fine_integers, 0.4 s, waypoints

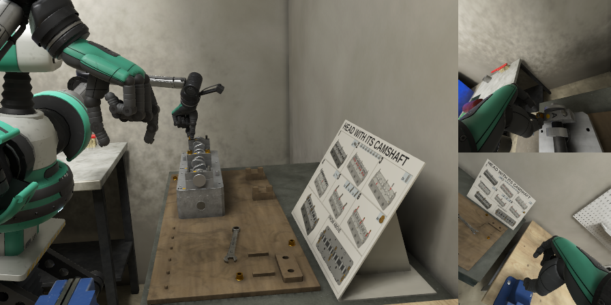R 347 -346 1216, 0 0 -100, 100 1 0, 30, tips 15 16 125, 15 78 126, 6 44 74, -10 40 66, -22 39 59. L 398 566 1013, -2 5 -100, 37 -93 -5, 7, tips 16 -30 124, 16 -59 125, 6 -45 62, -10 -43 56, -22 -43 50. Base. Camera 461 -945 1341, 5 97 -26, 100 -6 -5
34746,-34631,121551,22104,22275,-31,3024,1469,1553,12455,1500,7783,12570,620,4371,7387,-977,4016,6583,-2153,3925,5950,39820,56602,101315,-30386,-5837,98,695,1634,-3008,12436,1581,-5885,12453,625,-4521,6206,-1034,-4271,5587,-2221,-4262,5043,0,0,0

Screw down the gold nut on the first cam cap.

34804,-34636,121548,22135,22215,-1,3038,1473,1559,12456,1501,7782,12568,613,4396,7412,-978,4018,6596,-2137,3925,5953,39927,56410,101386,-29122,-10393,237,407,1651,-3212,12396,1601,-5921,12457,608,-4480,6268,-1003,-4194,5616,-2185,-4276,5054,-4,-31,-3
